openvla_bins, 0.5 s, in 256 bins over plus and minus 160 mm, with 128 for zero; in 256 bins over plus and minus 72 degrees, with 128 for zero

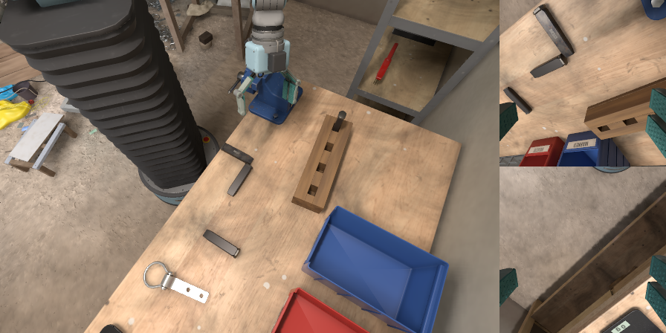R -546 91 446, 5 43 90, 97 -23 6, 120. L 40 -144 600, 2 75 66, 88 -33 35, 120. Camera 662, -5 -43 -90

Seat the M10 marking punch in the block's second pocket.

128 128 128 128 128 128 255 95 149 155 137 121 106 147
